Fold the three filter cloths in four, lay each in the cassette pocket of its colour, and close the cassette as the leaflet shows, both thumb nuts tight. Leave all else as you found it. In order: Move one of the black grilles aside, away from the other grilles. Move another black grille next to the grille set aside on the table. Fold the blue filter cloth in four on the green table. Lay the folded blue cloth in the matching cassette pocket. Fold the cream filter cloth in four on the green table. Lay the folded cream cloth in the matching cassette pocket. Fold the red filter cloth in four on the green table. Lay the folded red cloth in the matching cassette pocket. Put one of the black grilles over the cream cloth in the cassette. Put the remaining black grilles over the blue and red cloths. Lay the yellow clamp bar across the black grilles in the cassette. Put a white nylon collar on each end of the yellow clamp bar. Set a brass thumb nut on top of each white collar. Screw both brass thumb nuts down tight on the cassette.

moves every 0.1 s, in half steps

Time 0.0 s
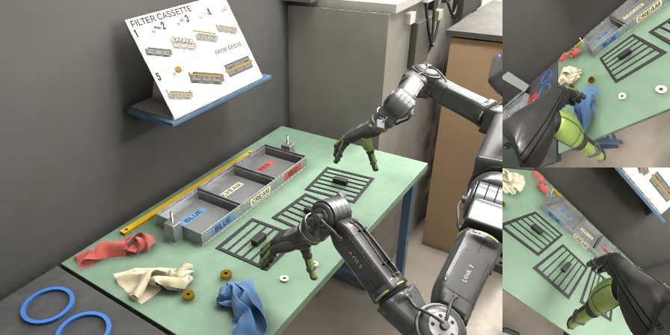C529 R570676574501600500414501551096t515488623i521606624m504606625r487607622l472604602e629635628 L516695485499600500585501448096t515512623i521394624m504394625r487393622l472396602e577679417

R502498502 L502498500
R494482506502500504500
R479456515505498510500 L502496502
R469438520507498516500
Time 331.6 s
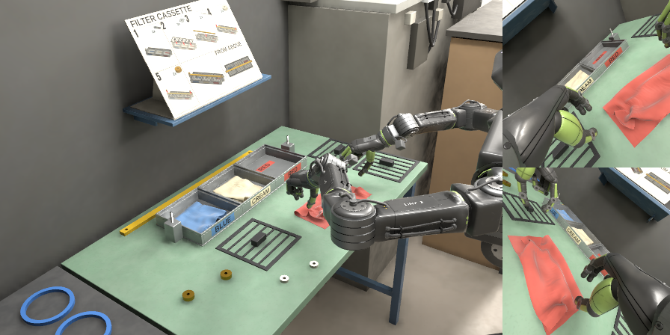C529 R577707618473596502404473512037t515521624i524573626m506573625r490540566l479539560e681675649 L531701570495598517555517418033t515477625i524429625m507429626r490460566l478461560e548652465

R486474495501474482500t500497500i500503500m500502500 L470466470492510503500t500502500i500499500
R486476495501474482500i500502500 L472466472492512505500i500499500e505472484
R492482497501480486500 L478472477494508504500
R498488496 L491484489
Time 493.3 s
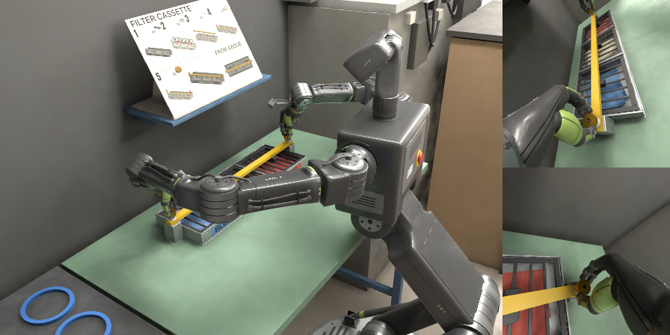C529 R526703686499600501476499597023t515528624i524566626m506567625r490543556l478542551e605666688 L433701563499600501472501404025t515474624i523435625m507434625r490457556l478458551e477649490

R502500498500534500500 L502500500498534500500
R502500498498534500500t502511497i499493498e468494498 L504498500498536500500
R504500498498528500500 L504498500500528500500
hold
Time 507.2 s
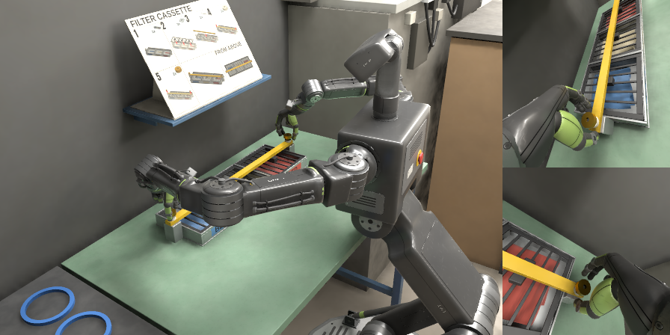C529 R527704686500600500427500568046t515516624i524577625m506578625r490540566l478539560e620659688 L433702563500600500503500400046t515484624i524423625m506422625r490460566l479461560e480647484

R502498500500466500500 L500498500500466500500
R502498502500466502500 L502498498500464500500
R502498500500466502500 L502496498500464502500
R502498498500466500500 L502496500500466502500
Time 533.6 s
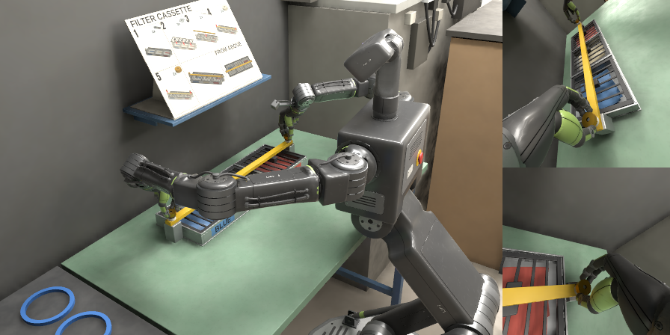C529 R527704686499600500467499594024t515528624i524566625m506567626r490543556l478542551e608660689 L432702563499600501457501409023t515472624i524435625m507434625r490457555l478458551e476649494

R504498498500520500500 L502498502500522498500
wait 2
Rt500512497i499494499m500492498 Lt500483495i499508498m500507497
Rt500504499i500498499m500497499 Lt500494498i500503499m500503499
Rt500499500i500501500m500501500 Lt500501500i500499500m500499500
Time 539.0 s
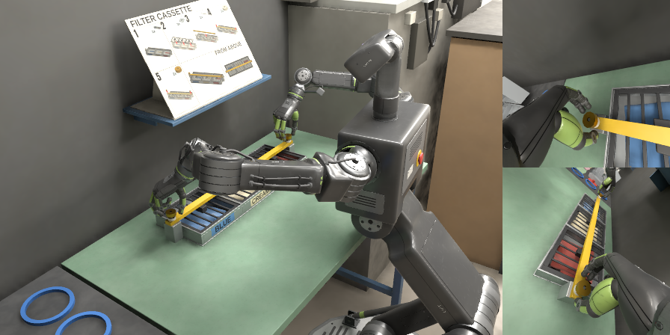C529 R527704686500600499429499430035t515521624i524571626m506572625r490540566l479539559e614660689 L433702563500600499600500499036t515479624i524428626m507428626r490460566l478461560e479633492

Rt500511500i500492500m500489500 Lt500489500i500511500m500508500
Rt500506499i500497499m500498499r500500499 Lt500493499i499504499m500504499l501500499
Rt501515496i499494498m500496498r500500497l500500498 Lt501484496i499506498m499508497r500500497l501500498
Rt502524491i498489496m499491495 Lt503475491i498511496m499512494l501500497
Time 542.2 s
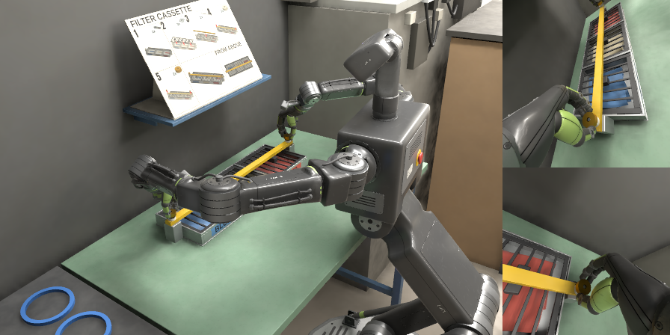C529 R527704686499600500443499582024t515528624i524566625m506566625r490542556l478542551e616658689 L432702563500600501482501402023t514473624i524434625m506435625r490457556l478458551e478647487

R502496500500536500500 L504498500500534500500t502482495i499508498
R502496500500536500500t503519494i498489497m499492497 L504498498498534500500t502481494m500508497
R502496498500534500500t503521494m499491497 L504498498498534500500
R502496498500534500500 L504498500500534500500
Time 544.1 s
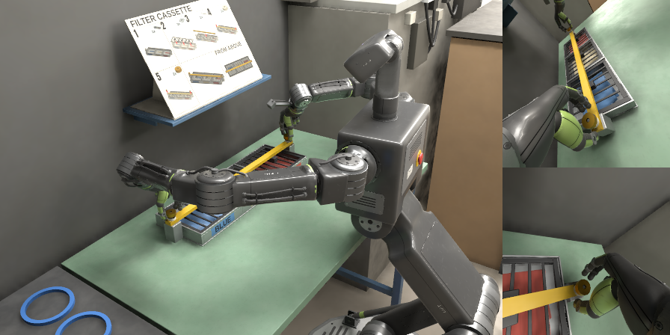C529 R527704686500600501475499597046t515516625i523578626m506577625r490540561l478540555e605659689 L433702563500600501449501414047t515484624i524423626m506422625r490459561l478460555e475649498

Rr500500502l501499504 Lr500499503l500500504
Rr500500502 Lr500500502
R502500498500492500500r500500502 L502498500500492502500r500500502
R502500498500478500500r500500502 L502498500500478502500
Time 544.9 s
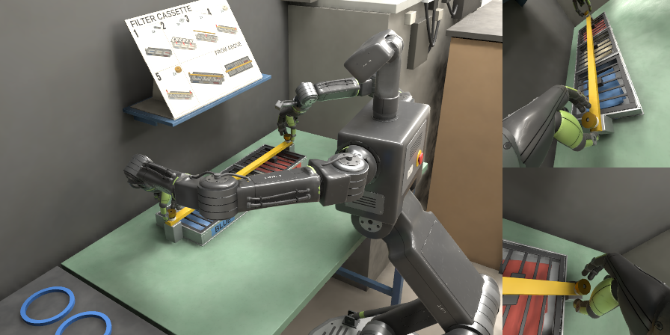C529 R527704686500600500450500587047t515516625i523578626m506577625r490540566l479539559e613658689 L433702563500600500474500403047t515484624i524423626m506422625r490460566l478461559e477648490

R502498500500466500500 L502498500500466502500
R502498500500466500500 L502498500500466502500
R502498500500464500500 L502496498502466500500
R502498500500466500500 L502496498502466500500
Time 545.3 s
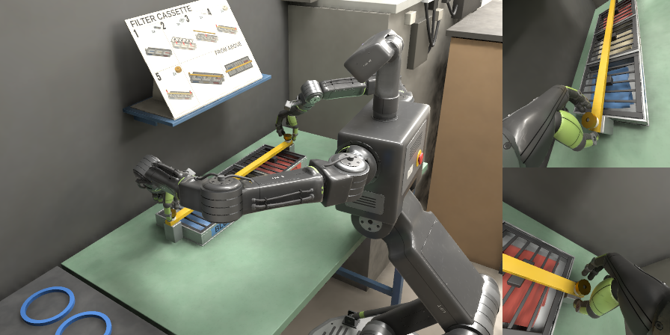C529 R527704686500600500429500571047t515516625i523578626m506577625r490540566l479539559e619658689 L433702563500600500500500400047t515484624i524423626m506422625r490460566l478461559e480646484

R502498500500466502500 L500498498500464502500
R502498500500466502500 L502498500500466502500e509482485
R502498500500466500500 L502496500500466500500
R502496498500466500500 L502496500500466500500
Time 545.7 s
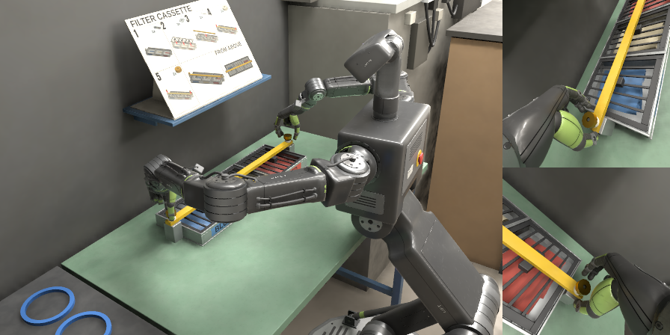C529 R527704686500600500413500550047t515516625i523578626m506577625r490540566l479539559e624657688 L433702563500600500526500403047t515484624i524423626m506422625r490460566l478461559e482643480

R502498500500466500500 L502498500500466500500
R502498500500466500500 L502498498500466500500
R502498498500466500500 L500498498500464500500
R502496498500466502500e508490499 L500498500500464502500
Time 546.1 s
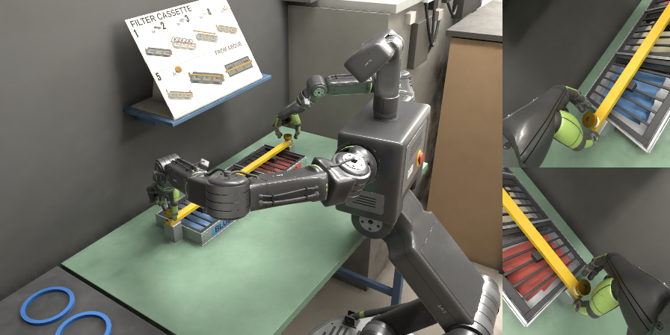C529 R527704686500600500404500529047t515516625i523578626m506577625r490540566l479539559e627657687 L433702563500600500547500412047t515484624i524423626m506422625r490460566l478461559e483640479

R502498500500466500500 L502498500500466502500
R502498500500464500500 L504498500500466500500e500500500
R500500498500464500500 L502498498500464498500
R500498500500466500500 L502498498500464500500
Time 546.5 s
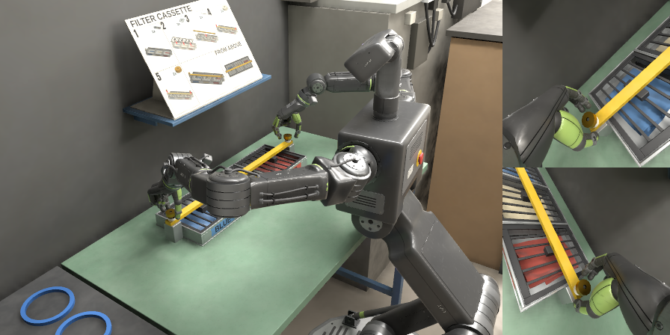C529 R527704686500600500400500500047t515516625i523578626m506577625r490540566l479539559e627656687 L433702563500600500571500429047t515484624i524423626m506422625r490460566l478461559e483639479

R502498500500466500500 L500496500500466500500
R502498498500466500500 L502498500500466500500
R502498498500466500500 L502498500500466502500
R502498498500464500500 L502496500500466502500e493486520
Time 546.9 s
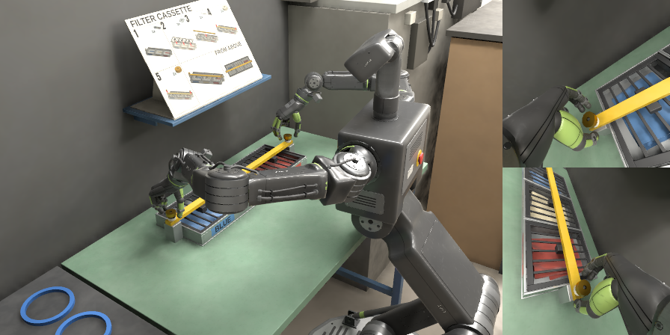C529 R527704686500600500403500475047t515516625i523578626m506577625r490540566l479539559e625657688 L433702563499600500586501450047t515484624i524423626m506422625r490460566l478461559e482638481

R502498500500464500500 L502496500500464500500
R502498500500466500500 L502498500500464500500
R502498498500466500500 L500498498500466500500
R502498498500466500500 L500498498500466500500
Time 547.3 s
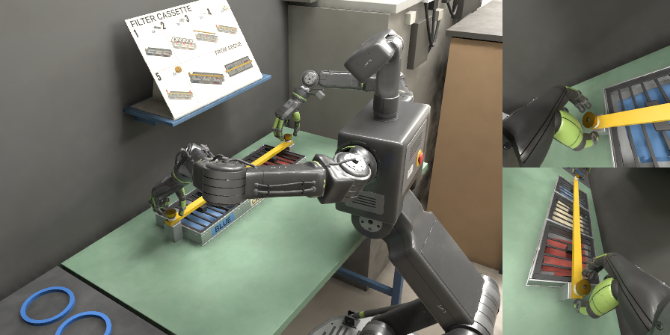C529 R527704686500600499413499450047t515516625i523578626m506577625r490540566l479539559e620658688 L433702563499600500597501474047t515484624i524423626m506422625r490460566l478461559e481636485

R500498498500466500500 L502498498500466500500
R500498498500466500500 L502500500498466500500
R502498498502472500500 L502498500498474500500
L502498500500488500500
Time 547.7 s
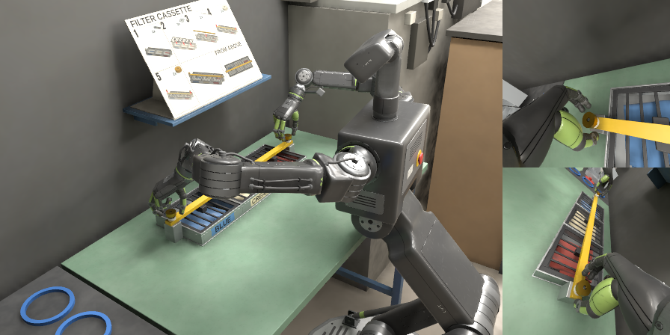C529 R527704686500600499428499431047t515516625i523578626m506577625r490540566l479539559e615659689 L433702563500600499600500497047t515484624i524423626m506422625r490460566l478461559e479635491

hold
R502496498500500500500 L502498496500500500500
hold
hold
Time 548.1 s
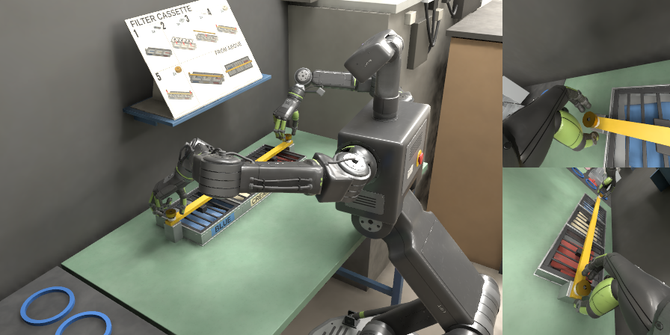C529 R527704686500600500429499430047t515516625i523578626m506577625r490540566l479539559e615659689 L433702563500600499600500499047t515484624i524423626m506422625r490460566l478461559e479635491

Rt500512500i500488500m500489500 Lt500488500i500513500m500512500
hold
Rt500508500i500491500m500492500 Lt500489500i499507500m500511500
Rt500508498i500496499m500497499 Lt500496500i499503500
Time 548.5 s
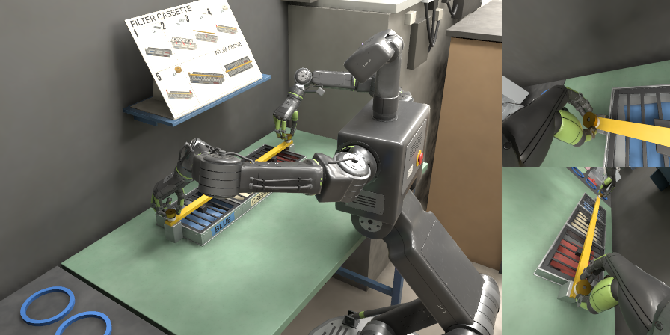C529 R527704686500600500429500430027t515525625i524567626m506567625r490540566l479539559e615659689 L433702563500600499600500499026t515474625i524433626m506433626r490460566l478461559e479635491

Rt501516496i499494498m500494498r500501498l500500498 Lt500497499i499505499m500503499
Ri499494498r500500497l501500497 Lt501487496i499511497m500508496r500500498l501500498
Rt501516495i499493498m500493497 Lt502484495i499511497m500509496r500500497
Rt501518494m500493497r500500497l501501497 Ll501500497
R500496498500508500500t501520493i499491497m500492496r500500497 L502496500500508500500t502482495i498512497m499510497r500500497e502494498
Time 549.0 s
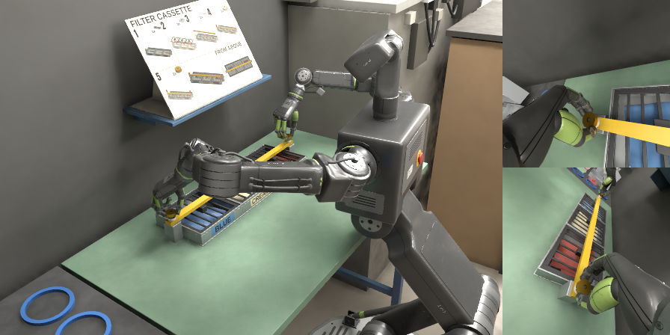C529 R527704686500600500429500430023t516528624i523566625m506566624r491540562l479539556e615659689 L433702563500600499600500499024t515473624i524434626m507434625r490460563l479461557e479635491

R500496498500522500500t502523492i499490496m500490496l500500498 L502496500500522500500r500500497l500500498e505498486
R500496498500532500500t502525491i498489496m500489496r500500497l500500498 L502496498500530500500m499511496l500500498
R500496498500534500500l500500498 L502498498502534500500t501483495i498510497m500510496r500500497l500500498
R500496498500534502500i498490497r499501497l500501498 L502498498502536500500
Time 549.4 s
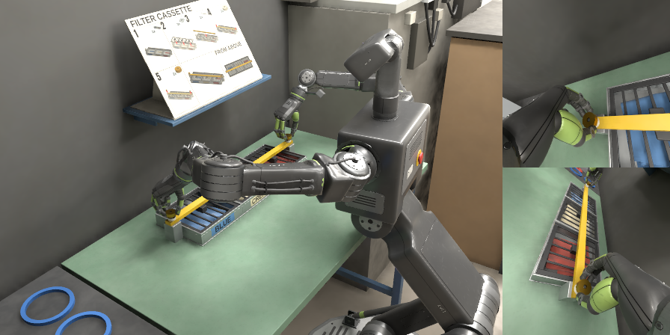C529 R527704686500600499416500446022t515528624i523565624m507566624r491540559l479540553e619658689 L432702563500600499598500479023t516473624i524435626m506434625r490460560l479460555e480636487

R500496498500536502500m499489496l500501498 L502498498500534500500t500485496i499509497m500508497r500499497l500499498
R500496498500536500500 L502498498500534500500t500486496l500499498
R500496498500534500500 L502498498500534500500t499487497i499508498r500499498l500499498e509500481
R500496498500534502500t502523492m500490496r500502499l500501499 L502498498500534500500m500507497r500499498l500499498
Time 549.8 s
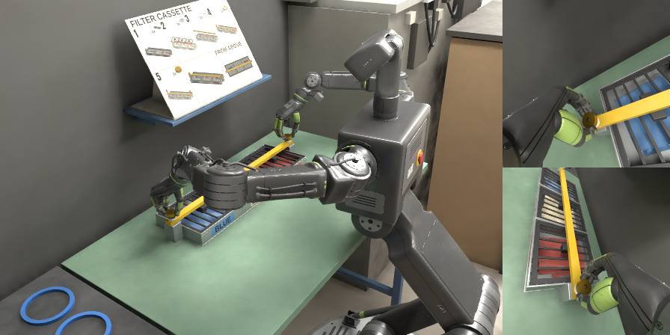C529 R527704686500600499405500469022t515528624i523565624m506566624r490541557l479541552e624657688 L432702563499600500589501454023t516473624i525436626m505434625r490459558l478459552e482637482

R500496500500536502500 L502498498500534498500
R500496500500536500500 L502498498502536498500t499488497r499499499l500499499
R500494500500534500500 L502498498502536500500t500489497i498507498m501507498r499498499
R500494500500534500500 L502498498500534500500t500490497m501506498
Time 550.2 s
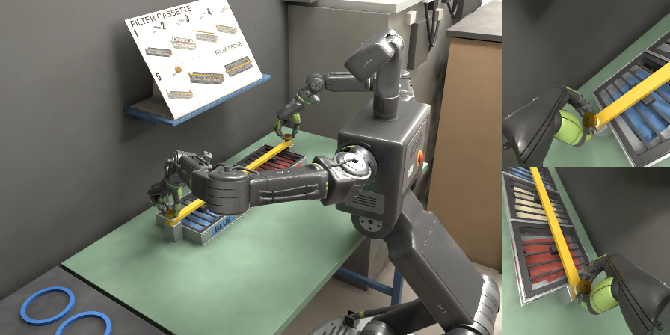C529 R527704686500600499400500495022t515528624i523565624m506566624r490542556l478542551e627657687 L433702563500600500574500433023t515473624i524436626m506434625r490458556l478458551e483638479

R500496500500536500500t502522492i499491497e504488502 L502498498500534500500i499506498
R500496500502536502500 L502498498500534500500t499491498
R500494500502534502500 L502498496500534500500t500488497i499507498m500507497
R502494500500534500500 L502498498500536500500t500485496i498508498m499508497
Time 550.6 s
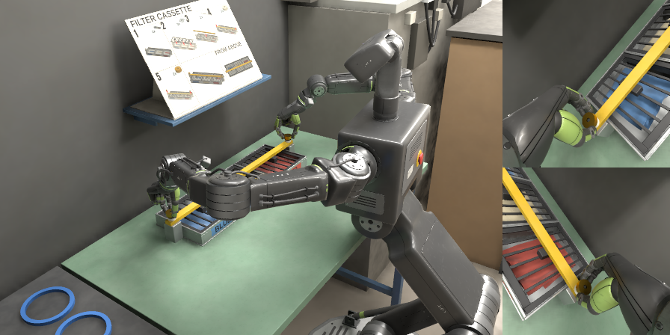C529 R527704686499600500402499521023t515528624i524565624m506566624r490542556l478542551e627655687 L433702563500600500554500416023t515473624i524436625m507434625r490457556l478458551e483641478

R500494500500536500500 L502498498500536500500m499509497e496506504
R500496500500536500500 L502498498500536500500t500484496
R502494500500534500500 L502498498500534500500i499509498
R502494500502534500500t503523492 L502498496500534500500
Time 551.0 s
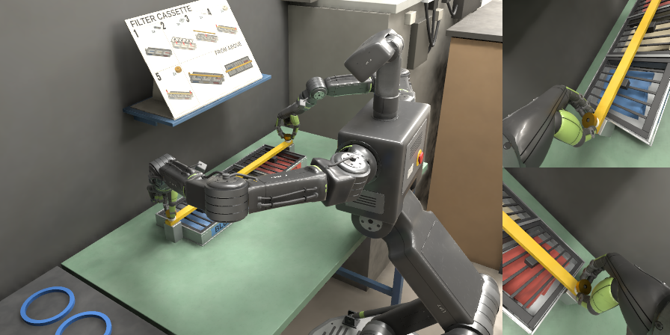C529 R527704686499600499411500546023t515528624i524565624m506567624r490542556l478542551e625655688 L433702563500600500531500405023t515473624i524436626m506434625r490457556l478458551e482643480

R500496500502536500500 L502498498500536500500t500486496i499508498m500508497
R502494500500536500500 L502498498500536500500t500488497i499507498m500507498
R502494500500534500500 L502498498500534500500t499490498i499506498m501506498
R502496500500534500500 L502498498500534500500t499491498
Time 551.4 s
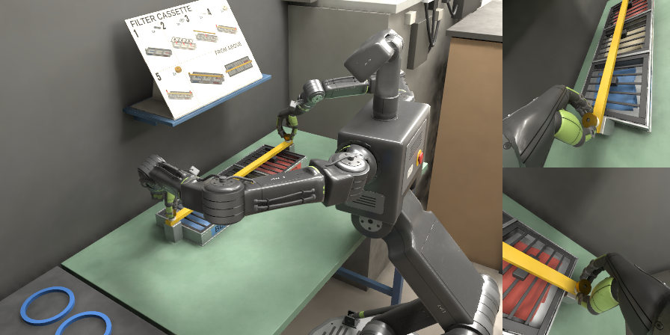C529 R527704686499600500426500567023t516528624i524565624m506566624r490542556l478542551e621656688 L433702563500600501505501400023t515473624i524436626m506434626r490457556l478458551e480646483

R502496500500534500500 L502498498500534500500t499491498i499505499m500505498
R502494500500534500500 L502500498500536500500t499492498i499504499
R502494500500536500500 L502498498500536500500e486504533
R502496500500536500500 L502498498498534500500t499493498
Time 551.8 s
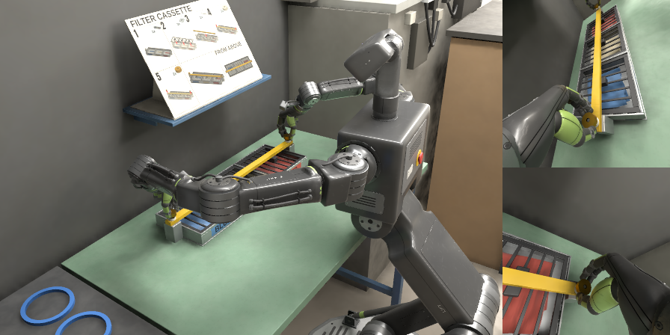C529 R527704686499600500446500584023t516528624i524565624m506566624r490542556l478542551e615657689 L433702563500600501478501402024t515474624i524436626m506434625r490457556l478458551e478648488

R502496500500534498500 L502498498498534500500t500491498
R502496500500534498500 L502498498500534500500t500490497i499506498m500506498
R502494500500534500500 L502498498500534500500t500488497i499507498m500507498
R502494500500528500500 L502498500500526500500t500487497
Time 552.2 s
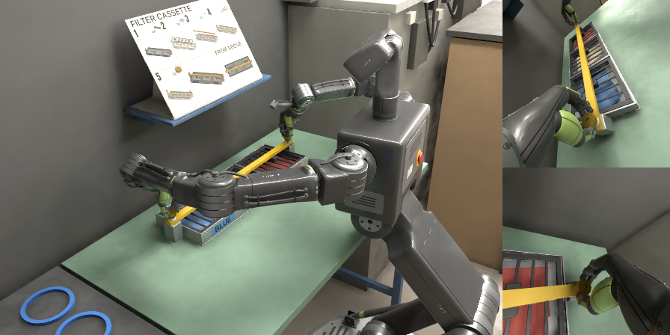C529 R527704686499600500469500595023t516528624i524565624m506566624r490542556l478542551e607658689 L433702563500600501454500411023t515473624i524436626m506434625r490457556l478458551e475649496

L502498500500514500500t500485496i498508498m500508497
hold
hold
Lt499486497i499507498
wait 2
Lt499488497i499506498m500506498
Lt499489497
Lt499491498i499505499m500505499
hold
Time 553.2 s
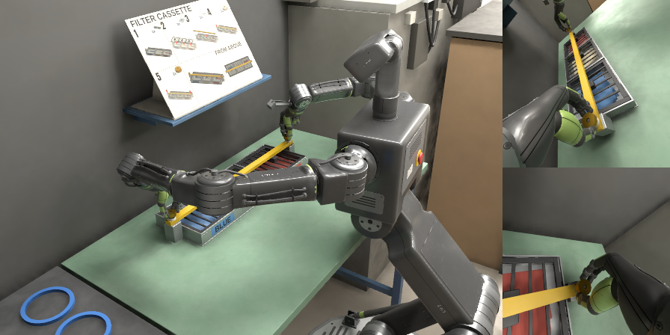C529 R527704686500600500475500597023t516528624i524565624m506566624r490542556l478542551e605658689 L433702563500600501449500414024t515474624i524436626m506434626r490457556l478458551e475649498

Lm500505498
Rt501512497i499495499m499494498 Lt499495499i500502499m500503499
Rt501500500i500499500m500499500 Lt500499500i500500499m500500499
Rt500498500i500502500m500502500 Lt500502500i500498500m500498500
R504496498t500496500i500504500m500504500 Lt500504500i500496500m500496500
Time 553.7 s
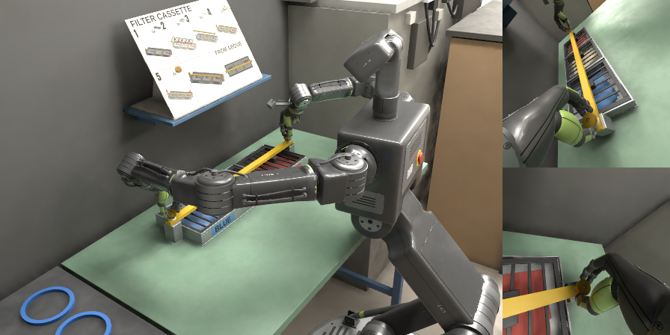C529 R527704686500600500475500597027t516525624i524567625m506568625r490542556l478542551e606658689 L433702563500600501449500414027t515475625i524434626m506433625r490457556l478458551e475649498

Rt499490500i500511500m500511500r500499502l500499501 Lt500510500i500488500m500490500r500501502l500501501
Rt499490500i500511500m500509500r500497503l501497503 L502498500t500510500i500488500m500490500r501504503l501503503
Rt499493500i500506500m500506500r500498506l501498505 Lt500506500r500501505l500501504
Rr500499504 Li499497500m500498500r500501504l501501503
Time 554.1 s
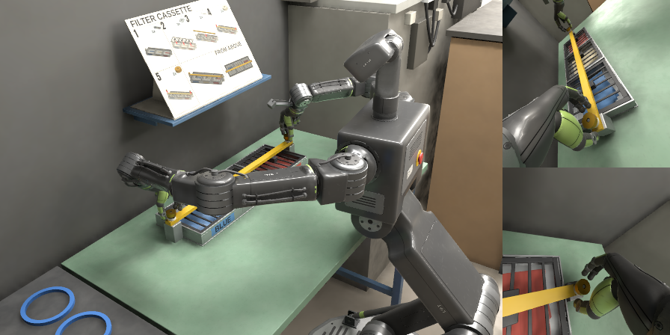C529 R527704686500600500475500597046t515516624i524577625m506577625r490540561l479539555e606658689 L433702563500600501449500414047t515484625i524422626m506422626r490459560l478460554e475650498

Rm500500501r500500503l500500502 L502498500t500499500i499500500r500500506l500499504
Ri500500501r500500502l500501503 Lr500501505l501501504
Rr500500502l500500504 Lr500500504l501501504
Rr500500502l500500503 Lr500500502
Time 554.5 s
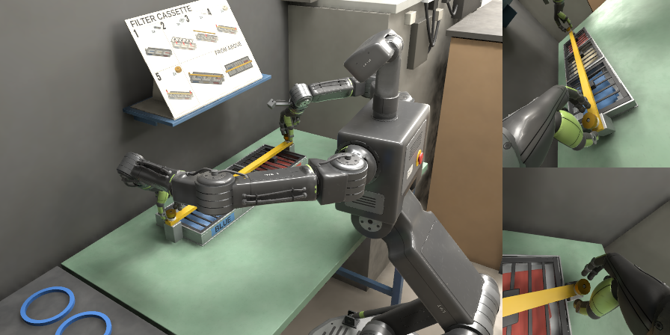C529 R527704686500600500475500597046t515516624i524577626m506577626r490540563l478539558e606658689 L433702563500600501449500414046t515484625i523423626m506423626r490460565l479461558e475650498

R502500500500492500500r500500502 L502498500500492500500
R502498500500478500500r500500502 L502498500500478500500e507490480
R502498500502470500500 L502498498500468500500
R502496500502466502500 L502496498500464500500
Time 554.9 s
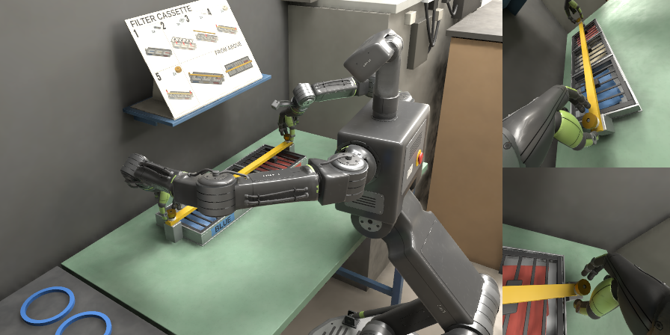C529 R527704686500600500459500591046t515516624i524577626m506577626r490540566l478539559e609658689 L433702563500600500465500406046t515484625i523423626m506423626r490460566l479461559e476648494

R502498498500464502500 L502498498500464502500
R502498500500466500500 L502496498500466502500
R502498500500466500500 L502498500500466500500
R502498500500466500500 L502498500500466500500
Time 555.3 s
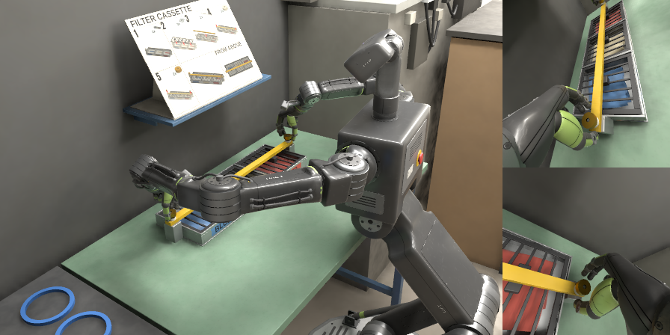C529 R527704686500600500437500577046t515516624i524577626m506577626r490540566l478539559e616658689 L433702563500600500490500400046t515484625i523423626m506423626r490460566l479461559e478647487

R502498500500466500500 L502498500500466502500
R502498500500466500500 L502496500502466502500e511484479
R502498500500466502500e524490496 L502498498502466500500
R502496500500466502500 L502496498500466500500
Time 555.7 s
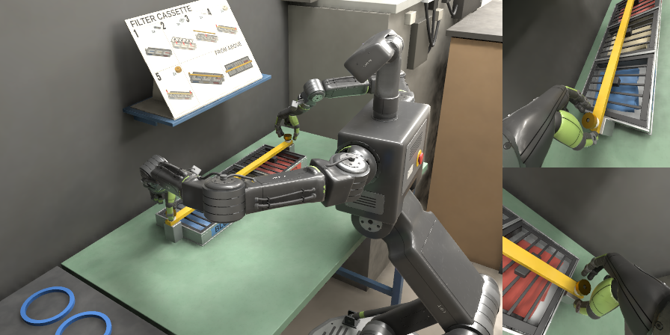C529 R527704686500600500419499558046t515516624i524577626m506577626r490540566l478539559e622657688 L433702563500600500516500401046t515484625i523423626m506423626r490460566l479461559e481644482

R502496500500466500500 L502498498500466500500
R502500498500466500500 L502498500500466500500
R502498500500466500500 L500498500500466500500
R502498500500466500500 L500496500500464502500
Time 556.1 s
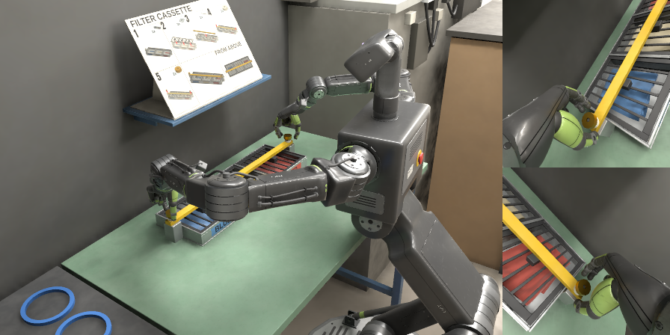C529 R527704686500600500407500536046t515516624i524577626m506577626r490540566l478539559e626656687 L432702563500600500541500409046t515484625i523423626m506423626r490460566l479461559e482642480

R502498500500466500500 L502496498500464502500
R502498500500466500500 L502498498500466500500
R502498500500464500500 L502498500500466500500
R502498498500464500500 L502498500500466500500
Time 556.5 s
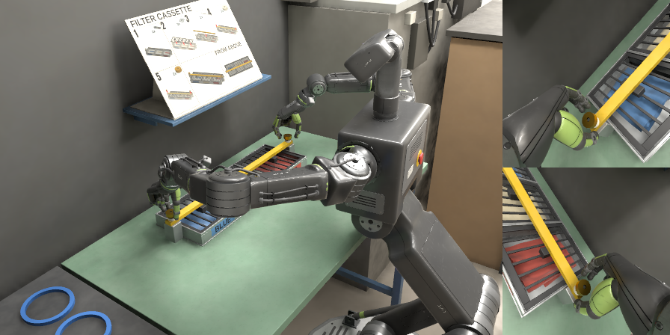C529 R527704686500600500400500510046t515516624i524577626m506577626r490540566l478539559e627656687 L433702563499600500563500422046t515484625i523423626m506423626r490460566l479461559e483639479

R502498500500466500500 L502498500500464500500e498498504
R500498498500466500500 L502498500500464500500
R500498498500466500500 L502498500500466500500
R502498498500466500500 L500496500500466500500
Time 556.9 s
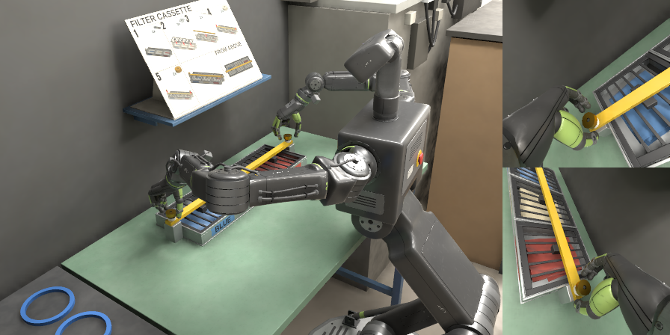C529 R527704686500600500401500484046t515516624i524577626m506577626r490540566l478539559e626656688 L433702563500600500581500441046t515484625i523423626m506423626r490460566l479461559e483638480

R502498500500464500500 L502498498500464500500
R502498500500464500500 L502498498500464500500
R502498498500466500500 L502498500500466500500
R502498498500466500500 L502498500500466500500
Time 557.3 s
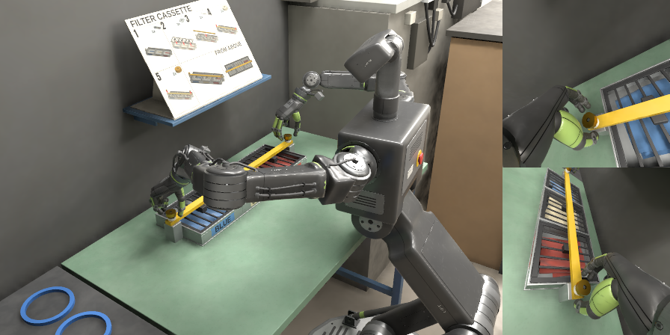C529 R527704686500600499409500459046t515516624i524577626m506577626r490540566l478539559e623657688 L433702563500600500594500465046t515484625i523423626m506423626r490460566l479461559e482637483

R502498498500466500500e478500503 L502498498498466502500
R502498498500466500500 L500498498498466502500
R500498498500466500500 L502498500500466500500
R502498500500466500500 L502498500500466500500e492488529
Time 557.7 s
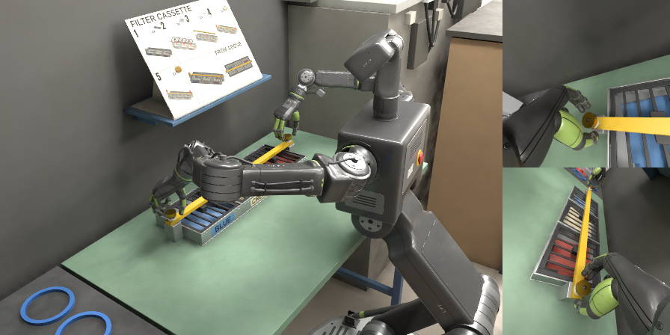C529 R527704686500600499422499437046t515516624i524577626m506577626r490540566l478539559e617658689 L433702563500600500599500490046t515484625i523423626m506423626r490460566l479461559e480636488

R502498498500472500500 L502498498500474500500
L500496498500486500500
hold
L502498498
hold
